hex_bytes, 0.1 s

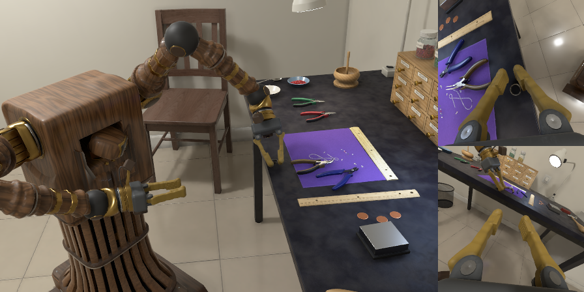R -147 638 892, 94 6 34, 34 -14 -93, 33. L 123 664 1042, 17 70 -70, -98 18 -7, 12. Camera 1434, -3 50 86, 100 6 0

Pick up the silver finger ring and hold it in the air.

8247A79207C2836826AAD8197F87DD7F77EE7FBFF2
